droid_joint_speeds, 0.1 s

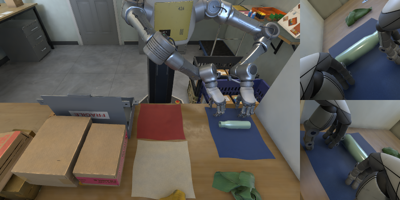R joints 87 7 -114 100 33 -66 122, 510 187 17, 1 0 -100, 96 29 1, 41, tips 14 22 134, 25 79 136, 6 80 135, -11 80 131. L joints 26 70 -63 121 16 -51 72, 544 318 17, 2 0 -100, -99 12 -2, 41, tips 14 -22 134, 25 -80 135, 6 -79 136, -11 -80 131. Torso joints 698. Base. Camera 1056 -273 682, -72 10 -69, 15 99 -1

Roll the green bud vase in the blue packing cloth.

[0.00, 0.00, 0.00, 0.00, 0.00, 0.00, 0.00, 0.63, -0.001, 0.030, -0.003, 0.000, -0.022, 0.000, 0.000, -0.018, 0.000, 0.000, -0.019, 0.000, 0.00, 0.00, 0.00, 0.00, 0.00, 0.00, 0.00, 0.62, 0.000, -0.014, -0.002, 0.000, 0.000, 0.000, 0.000, 0.024, 0.003, 0.000, 0.000, 0.000, 0.000, 0.000, 0.000, 0.00]
